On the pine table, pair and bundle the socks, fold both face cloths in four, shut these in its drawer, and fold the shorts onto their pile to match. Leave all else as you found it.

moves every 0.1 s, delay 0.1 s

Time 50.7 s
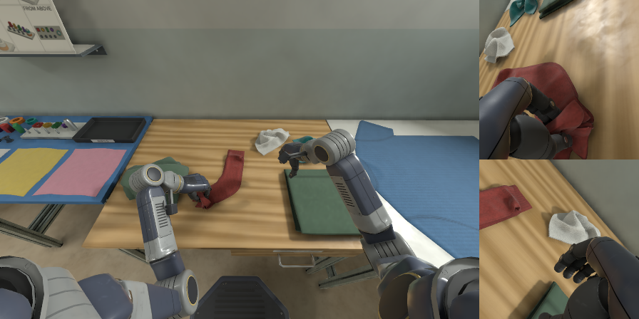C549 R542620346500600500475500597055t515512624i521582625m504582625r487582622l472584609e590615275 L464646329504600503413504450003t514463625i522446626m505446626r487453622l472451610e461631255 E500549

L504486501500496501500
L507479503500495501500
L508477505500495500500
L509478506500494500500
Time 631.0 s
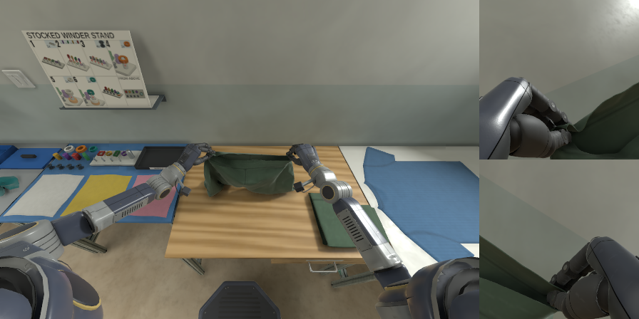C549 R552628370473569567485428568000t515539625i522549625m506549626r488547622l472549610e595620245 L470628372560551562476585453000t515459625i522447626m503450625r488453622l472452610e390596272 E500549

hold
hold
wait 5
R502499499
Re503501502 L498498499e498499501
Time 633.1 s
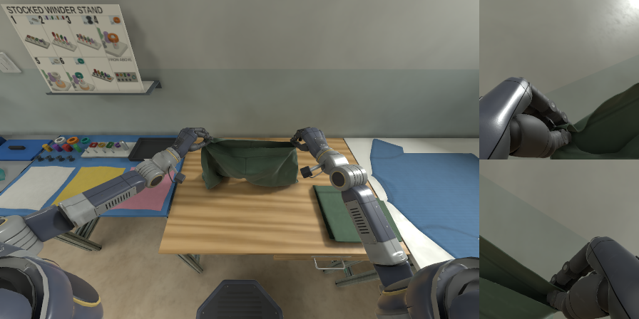C549 R552608370473569567485428568000t515539625i522549625m506549626r488547622l472549610e593620250 L470608372560551562476585453000t515459625i522447626m503450625r488453622l472452610e385587271 E500549

Re506515510 Le496513499
Re507513510 Le497513499
Re507511510 Le497511500
R502499499e506509508 L499498498e498509500
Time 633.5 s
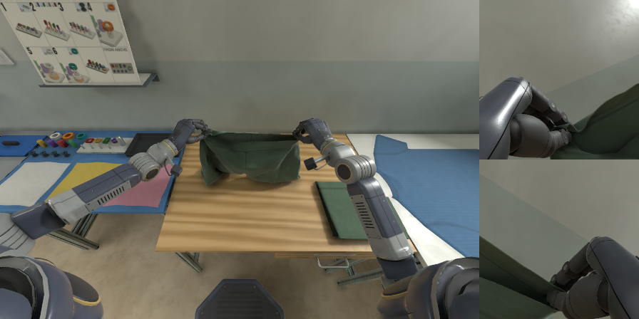C549 R552598370473569567485428568000t515539625i522549625m506549626r488547622l472549610e596619254 L470598372560551562476585453000t515459625i522447626m503450625r488453622l472452610e383584270 E500549

Re505507507 Le498508500
Re505505506 Le499506500
hold
Re503501503 L498500498e500503500
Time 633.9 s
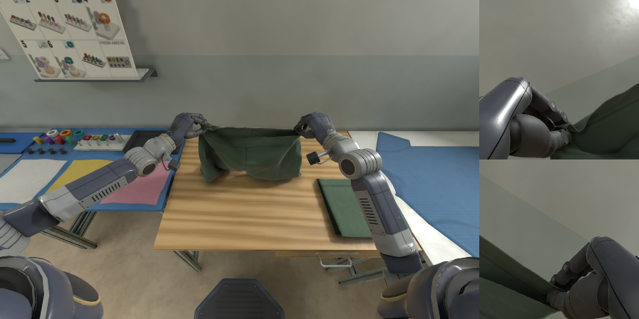C549 R552594370473569567485428568000t515539625i522549625m506549626r488547622l472549610e597617256 L470594372560551562476585453000t515459625i522447626m503450625r488453622l472452610e382582270 E500549

Le500503500
L499499499
hold
hold
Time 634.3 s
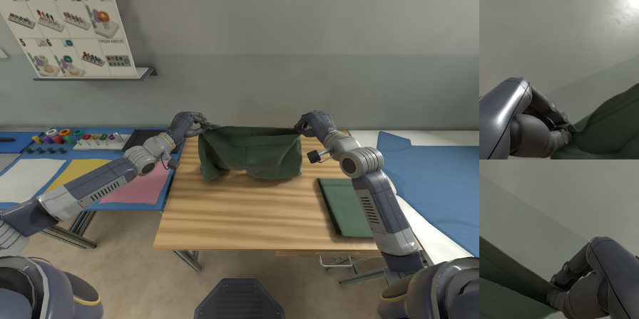C549 R552593370473569567485428568000t515539625i522549625m506549626r488547622l472549610e597617257 L470593372560551562476585453000t515459625i522447626m503450625r488453622l472452610e382582270 E500549

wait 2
R502500500 L498499499
R502500501 L498499500 B499500500
R502500502 L498500502 B497500500
R501499503 L498499503 B495499500
R501499504 L497498503 B494499500
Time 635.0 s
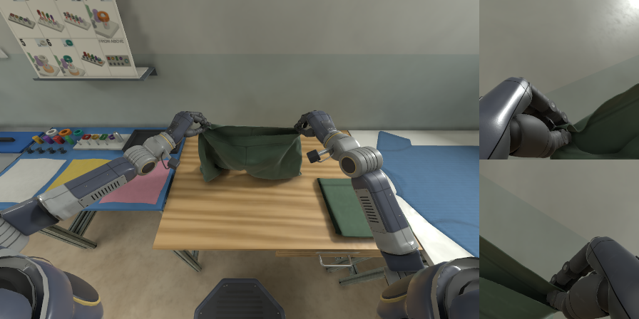C549 R552593371473569567485428568000t515539625i522549625m506549626r488547622l472549610e597617257 L470593372560551562476585453000t515459625i522447626m503450625r488453622l472452610e382581270 E500549

R502499506 L498499504 B493499499
R501499508500500500500 L498500506 B492499499
R500499510 L496500508 B490498499
R500499511 L496499509 B489498500
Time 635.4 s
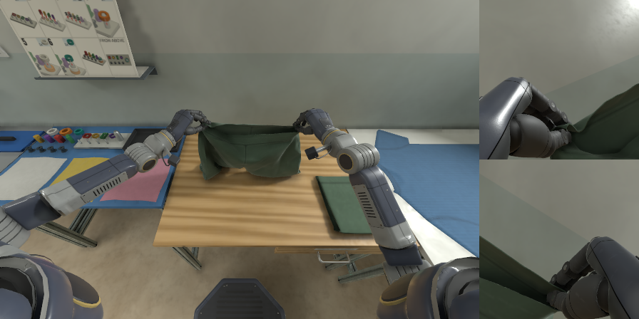C549 R551593374473569567485428568000t515539625i522549625m506549626r488547622l472549610e598616261 L469593376560551562476585453000t515459625i522447626m503450625r488453622l472452610e383579273 E500549

R500499510 L497499510 B489499500
R500499511 L496499511 B488499499
R499499514 L495500512 B486498499
R499499514 L495499512500499500500 B485497499
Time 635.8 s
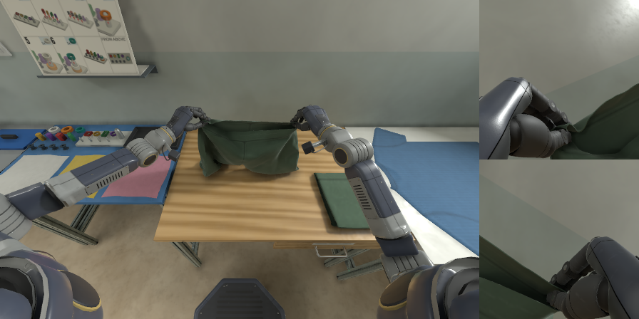C549 R550593380473569567485428568000t515539625i522549625m506549626r488547622l472549610e598614265 L468593381560551562476585453000t515459625i522447626m503450625r488453622l472452610e385575277 E500549

R500498513 L496499512 B485498499
R500498514 L496499513 B485498499
R498499516 L495500514 B485498499
R498499516 L494500515 B484497499
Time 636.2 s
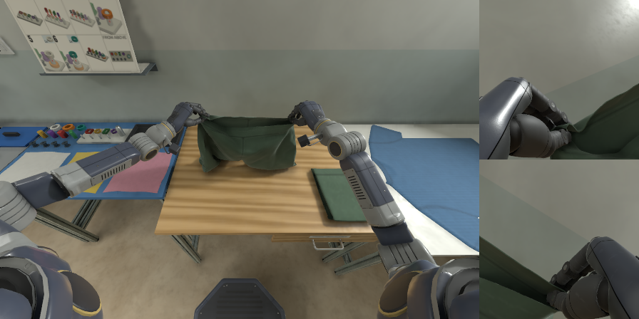C549 R548593386472569567485428568000t515539625i522549625m506549626r488547622l472549610e597612271 L467593387560551562476585453000t515459625i522447626m503450625r488453622l472452610e386573282 E500549

R499499516 L495500515 B484497499
R499498515500499500500 L496499513 B484498499
R499498515 L495499513 B484498499
R499499515 L494500514 B484498499
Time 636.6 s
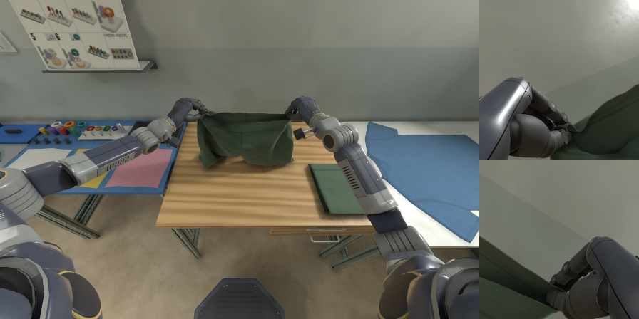C549 R547593393472569567485428568000t515539625i522549625m506549626r488547622l472549610e597609276 L465593393560551562476585453000t515459625i522447626m503450625r488453622l472452610e389570287 E500549

R498499515 L495500514500498501500 B485498499
R499498514 L495500513 B485498499
R499498513 L495500512 B486498499
R499498513e500488512 L495500511 B487498499
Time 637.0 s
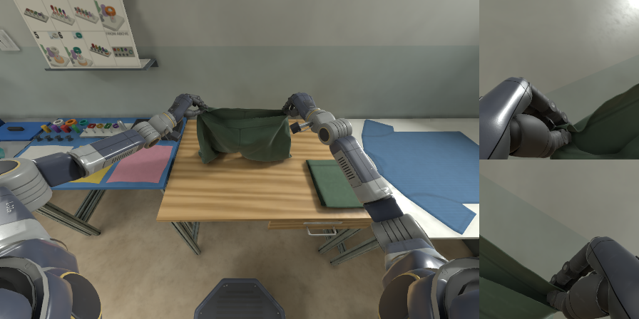C549 R545593399472569566485428568000t515539625i522549625m506549626r488547622l472549610e596605282 L464593400559552562476585452000t515459625i522447626m503450625r488453622l472452610e392567291 E500549

R500498512 L496500510 B488498499
R500498511 L496501510 B488498500
R500498510 L496501509 B489498500
R499498509 L495500507 B491499499
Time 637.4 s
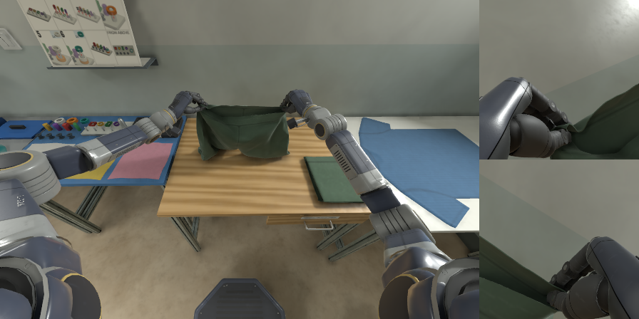C549 R544594405472569567485428568000t515539625i522549625m506549626r488547622l472549610e595602286 L462593405559552562476585452000t515459625i522447626m503450625r488453622l472452610e396566295 E500549

R500498508 L496500506 B492499499
R501499507 L496501506 B493499500
R501499505 L497501504 B494499500
R501498503 L497500502 B496499499
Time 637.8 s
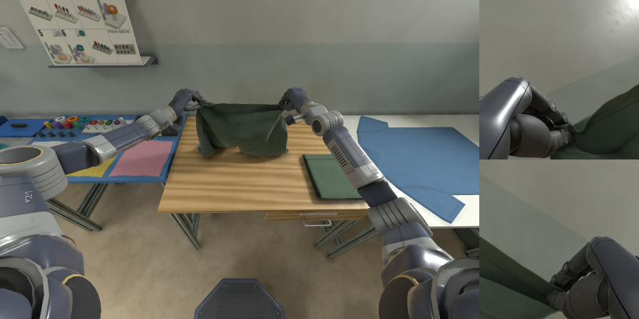C549 R543594409472569567485428568000t515539625i522549625m506549626r488547622l472549610e594600289 L461593409559552562476585452000t515459625i522447626m503450625r488453622l472452610e398565298 E500549

L497501501 B497500500
R502498501 L498501500
hold
hold
